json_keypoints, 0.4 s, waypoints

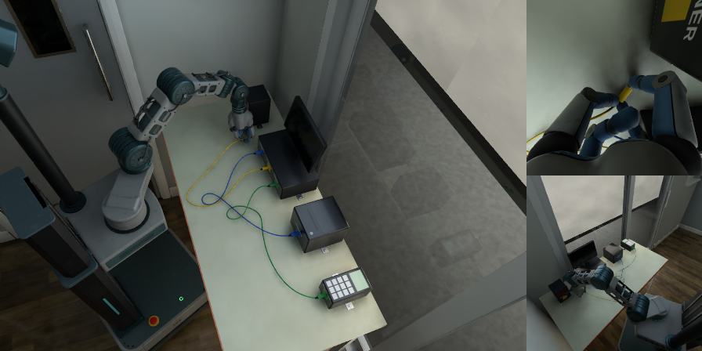R 634 45 823, -3 -15 -99, 33 -93 13, 2, tips 0 -2 153, 46 0 157, 0 19 157, 24 0 98. Base. Camera -66 -757 2124, 41 38 -83, 74 -67 5
{"arm": {"points": [637.8, 62.9, 941.6, 630.4, 54.8, 821.6, 637.5, 34.4, 824.5], "thumb": [0.0, -1.7, 152.6], "index": [45.7, 0.0, 157.0], "middle": [0.0, 19.1, 157.4], "ring": [23.6, 0.0, 98.2]}, "base": [0.0, 0.0, 0.000]}

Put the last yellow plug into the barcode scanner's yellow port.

{"arm": {"points": [630.0, 67.7, 940.3, 622.7, 58.8, 820.4, 629.3, 40.1, 823.1], "thumb": [0.0, 4.7, 148.5], "index": [45.8, 0.0, 156.8], "middle": [0.0, 11.5, 153.9], "ring": [23.5, 0.0, 98.0]}}
